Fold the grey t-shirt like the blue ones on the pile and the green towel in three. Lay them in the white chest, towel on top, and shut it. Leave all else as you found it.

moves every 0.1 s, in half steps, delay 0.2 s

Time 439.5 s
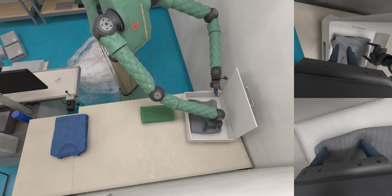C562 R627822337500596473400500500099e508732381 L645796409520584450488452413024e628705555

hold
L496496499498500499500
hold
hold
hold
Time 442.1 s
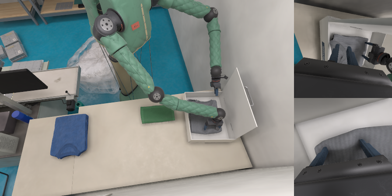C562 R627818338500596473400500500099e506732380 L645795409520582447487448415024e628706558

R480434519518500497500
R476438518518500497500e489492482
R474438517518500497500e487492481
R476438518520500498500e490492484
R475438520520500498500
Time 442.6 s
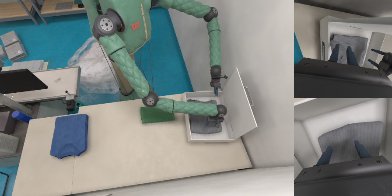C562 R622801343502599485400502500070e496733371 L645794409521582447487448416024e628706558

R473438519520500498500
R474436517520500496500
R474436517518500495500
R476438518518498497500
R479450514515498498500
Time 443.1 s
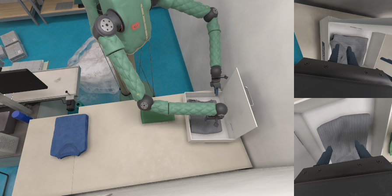C562 R616784347505600503400505500070e487734365 L645794409521582447487448416024e628706558

R484462510513500500500
R490480505
hold
R498498501
R498496501
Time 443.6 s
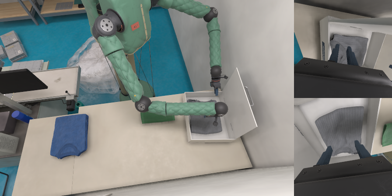C562 R612774350506599513400506500070e483734363 L645794409521582447487448415024e628706558

R494496500501498498478 L494496500500500500520
R483496501499492498500 L490492499502504499500
R470496501498484499500e495492490 L486488498507508498500
R456494501496476501500 L478482495510512495500
R447492503494470500500 L475478494511514493500
R442494505494466500500 L472476496511516493500
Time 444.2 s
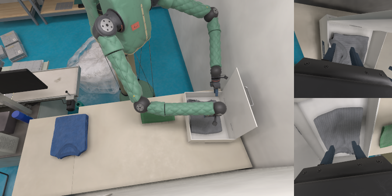C562 R609774351506599513400506494048e480735361 L643794409519583448484450415044e629704557

R443492503496466501500 L474476496512516495500e509476465
R444492504496468501500 L476478497512516495500e507476462
R443494503494466500500 L474478496512516493500e507478464
R444494504494466500500 L472478496512516493500
R443494503496466501500 L473476494512516493500
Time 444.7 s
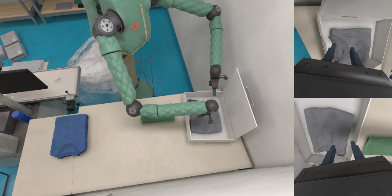C562 R594773351502600508407505464048e467734355 L637788407517587454469461414044e631698553

R443492503496468501500 L474478496512516493500
R444492504496468501500 L474476496511516493500
R444494504494466498500 L472478496510516495500
R444496506494466498500 L473482494512516495500
R443498508498470501500 L471486491512520495500
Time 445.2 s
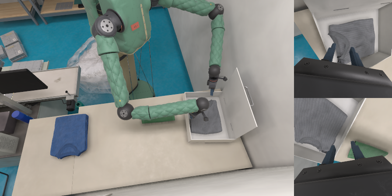C562 R580771352501600503423502436048e453732349 L630783406516591461454473416044e633692547

R443500508498472501500 L467490490511526497500
R443504508498472499500e458486487 L464494489513530498500e498486451
R441506509500472500500 L460498486513530498500e497486447
R441508509502474501500 L461500484513530500500
R440508511502474501500 L462500486513532500500
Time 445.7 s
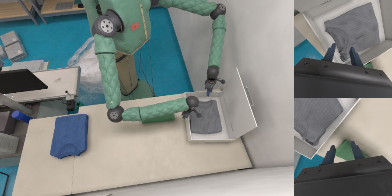C562 R564772353501600499446500416048e437729344 L622780403512594469435484426044e634687539

R442506512500474500500 L462500488513532500500
R440506511500472500500 L460500488513532500500
R442506512500472500500 L462500486513530500500
R442506512499474502500 L464500487513530498500e488494442
R442508512499474502500 L464500489513530498500e488494444
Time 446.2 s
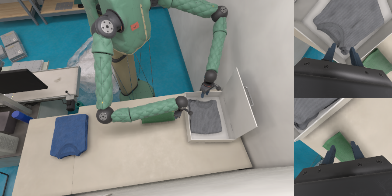C562 R548775355501600500469501405048e421726341 L611781398504597478415492447044e633685528

R442508512500472500500 L462498488513532500500e486498443
R442506512500472500500 L464500489513532500500e485500447
R442506512500474500500 L464498487513532500500e482500442
R441508513500474500500 L462500488513532500500
R444506512500474500500 L464500489511530499500
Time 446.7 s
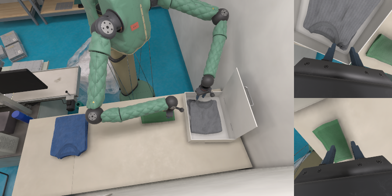C562 R532778357501600500495500400048e406720339 L601781394501599490403498474044e630682515

R453504509500478500500 L471500491509524499500
R466502508500484500500 L480498496509518499500
R481500507499490502500 L488498498504510499500
hold
R501496504500500500500
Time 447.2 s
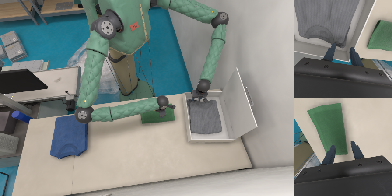C562 R518780359501600500517500401048e393714339 L593782390500600500400500499044e627681504

hold
hold
hold
R499498502
R502498501 L499498504
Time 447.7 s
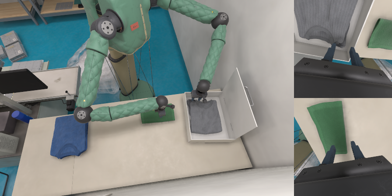C562 R517780360501600500518500402048e393714339 L593782390500600500400500500044e627681504

hold
hold
L501496504
hold
R494498506500496500496 L493496502
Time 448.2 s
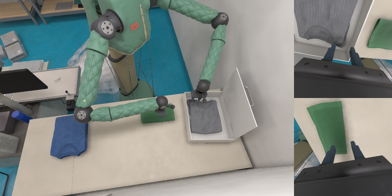C562 R518780359501600500518500402048e393714339 L593782390500600500400500500044e627681504

R485502508500488500500 L482498499
R476506511500478500500 L470498497500498500500
R466508515500472500500 L459496496e486510471
R461510517500468500500 L454496494499496502500e486508471
R459510519500466500500 L454496494e485508468
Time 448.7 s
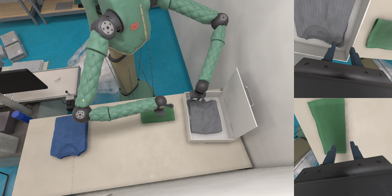C562 R515781361500600500528500404044e390713339 L589782389500600500400500499044e626682502

R461510517498464499500 L454498494500496500500
R461512517498464499500 L452498494500496500500
R461512517500466500500 L452496494
R459510517499466502500 L454496494499496502500
R461510519499466502500 L454498494
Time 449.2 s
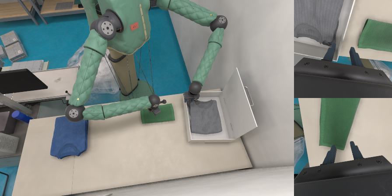C562 R504785364501600500557499418044e382708340 L576782387499600500400499496044e624683496

R461510517500466500500 L454498494500496500500
R463510518500466500500 L456496495
R461512517500466500500 L454498494499498502500e480510469
R464514516500466500500 L457506495499496502500e480510469
R468520515500466500500 L464516495e479522473
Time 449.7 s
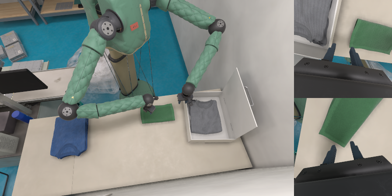C562 R493789368500600500581500441044e374702340 L564782384499600500400499493044e620685490

R474528515500464500500 L468532496e477532474
R482534511499466498500 L478546497e475538478
R484540510499466498500 L484556499499500502500e476542482
R486540510499466498500 L484560497e476542484
R486542510499466498500 L484562499
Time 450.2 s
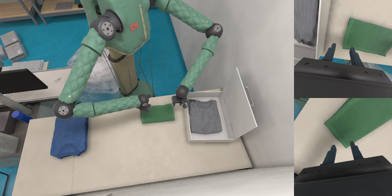C562 R485796371501600500596499471044e369700342 L554789382498600500400498491044e616690485

R486542510499466498500 L485560500
R486538510501470498500 L485558500499500502500
R491528508501476498500 L490542499
R494518506498484499500 L493526502
hold
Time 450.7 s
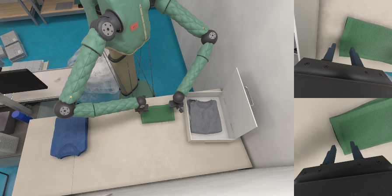C562 R481808374503600500600497502044e369702343 L550807381497600500400497491044e610701482

hold
L501496502
hold
L499498502
hold
L499498502
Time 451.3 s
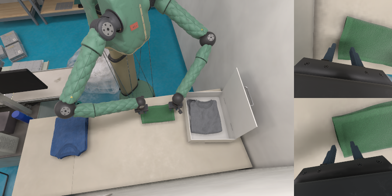C562 R481811374503600500600497509044e369703343 L549811381496600500400496491044e609704482

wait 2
R499512504 L499514502e487510488
R499528504 L498530501498498499500e483518488
R499536504 L498534501
R499534502500500500500 L498532501
R499534504 L498534501
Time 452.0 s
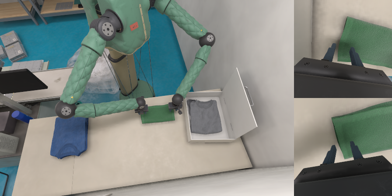C562 R481814374503600500600497509044e370704343 L549814381496600500401496490044e607705481

R499530504501498498500 L498532501
R499516504 L499518502
R498504501500500500500
hold
hold
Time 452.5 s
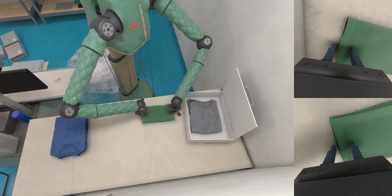C562 R480823374504600501599496510044e371708345 L549823380496600500401496490044e604711480

hold
R499500502
R499502502 L499502502
hold
hold
R499502504
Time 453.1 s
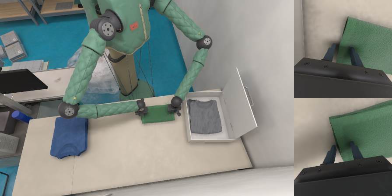C562 R480823374504600501599496510044e371708345 L549823380496600499401496490044e604711480

L499502504
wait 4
R499502502
R499502502499500502495 L499504504500500500496
R501502502 L497504503
R503502503499500502490 L495502503499500498491
L495502503
R501502502499500502495 L497502503501500498495
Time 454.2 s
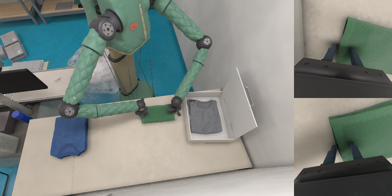C562 R481823374504600501599496510039e371709345 L548823380496600499401496490041e604711480

R503502503
R501502502500500500495 L497502503500500500494
R503502503
R501502504499500502494 L499504504501500498495
R503502503 L497504503
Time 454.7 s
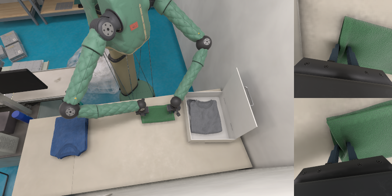C562 R482823374505600501599495510025e372709345 L547823380496600499401496490025e604712480

R501504502499500502495 L497502503499500498495
R503502505 L495502503
R503502505499500502493 L497504503501500498494
R503502503 L495504503
R503502503501500502493 L495502503500500500493
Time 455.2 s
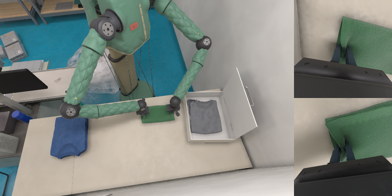C562 R483823374505600500599495510017e373710345 L546823380496600499401496490016e603712480

R503502503 L494502505
R503502503500500500493 L497502503500500500495
R505502504500500500493 L495504503500500500495
R503500503499500502494 L494502505501500498495
R503502503 L494502505
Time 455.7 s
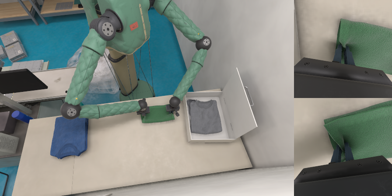C562 R484823375504600501599496510012e374711345 L545823380496600499401496490010e603712479

L497504503500500500500
L497502503
hold
R499500502
hold
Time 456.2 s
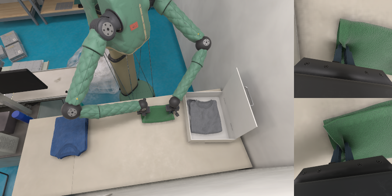C562 R484823375503600501599496510012e374711345 L545823379497600499401497490010e603712479

hold
R498500501500500500517 L501502504500500500520
R493498502 L505500504
R489498501 L509498505
R491496501498500499518 L509498505500500500525
R491496503 L509498505
R491496503 L509496505
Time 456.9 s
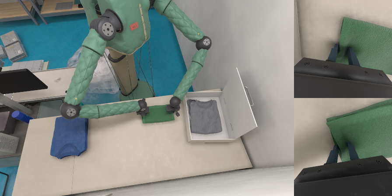C562 R483823374504600501599496509039e373710345 L546823380496600499401496490040e603712479

R489496501 L511496505
R489496501 L509496505
R493498502501500498500 L507498504499500502500
R495498503499500496500 L505498504498500506500
R495498503500500494500 L501500504500500508500
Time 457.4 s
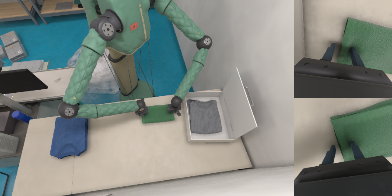C562 R480822374504600501599496510047e371708345 L548822380496600499401496490048e604711481

R499500502501500490500 L499500504500502508500
R499500502499500489500 L499500504499502510500
R499498502499500491500 L499500504499500510500
R499498502500500494500
hold
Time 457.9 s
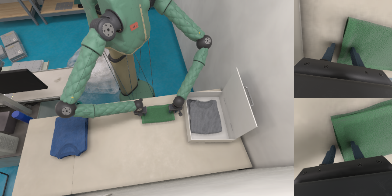C562 R480823374512599501599488510047e368706345 L549823380487599499401487491048e605713484

L499498502
hold
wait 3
R501500504 L499500502
R501504504 L499502502
R499504502 L499502504
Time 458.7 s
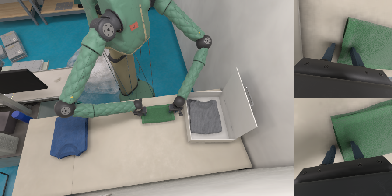C562 R480823374514599501599486510047e367705345 L549823380486599499401486490048e606714485

R499502502
R499502502 L499502502
hold
R499502502 L499502504
hold
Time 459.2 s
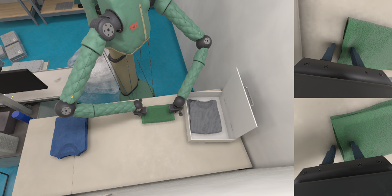C562 R480824374514599501598486510047e367706346 L549824380486599499401486490048e605714485

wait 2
L499502504
R499502502 L497504503
R499504502
L499504504
R501504502499500502496 L497506503500500500496
R503504503 L495506503
R506504502500500500492 L493506502500500500491
R506504502501500498500 L491506501
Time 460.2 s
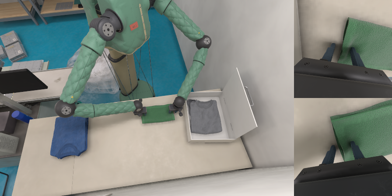C562 R480824374514599501599486510047e367706346 L549824380486599499401486490048e605715485

R505504504501500498495 L493504504500500500495
R505504504 L491506503499500502500
R505506504501500498495 L493506504499500502495
R505504504 L493504504499500502500
R503504503501500498495 L493506504499500502495
